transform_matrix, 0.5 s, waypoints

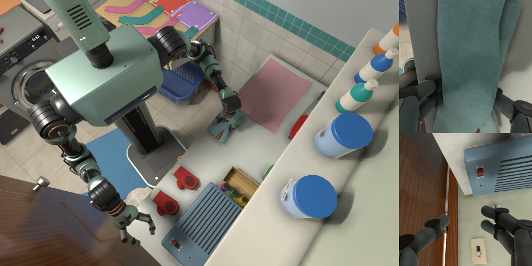R 510 -260 1094, 77 0 -64, 0 100 0, 45, tips 0 -32 145, 12 31 146, -12 30 146. L 316 364 876, -1 0 -100, 99 13 -1, 35, tips 0 26 144, 12 -26 146, -12 -28 146. Base. Camera 611 -73 2033, -28 24 -93, 64 77 0
right matrix: -0.643 0.000 0.766 0.510 0.000 1.000 0.001 -0.260 -0.766 0.000 -0.643 1.094; gripper: 0.045; thumb: 0.000 -0.032 0.145; index: 0.012 0.031 0.146; middle: -0.012 0.030 0.146
left matrix: -0.133 0.991 -0.009 0.316 0.991 0.133 0.000 0.364 0.001 -0.009 -1.000 0.876; gripper: 0.035; thumb: 0.000 0.026 0.144; index: 0.012 -0.026 0.146; middle: -0.012 -0.028 0.146
base: 0.000 0.000 0.000

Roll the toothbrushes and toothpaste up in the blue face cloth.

right matrix: -0.643 0.000 0.766 0.510 0.001 1.000 0.001 -0.260 -0.766 0.001 -0.643 1.094; index: 0.012 0.031 0.147; middle: -0.012 0.031 0.146
left matrix: -0.135 0.991 -0.007 0.317 0.991 0.135 0.000 0.365 0.001 -0.007 -1.000 0.874; gripper: 0.064; thumb: 0.000 0.042 0.146; index: 0.012 -0.041 0.147; middle: -0.012 -0.041 0.147
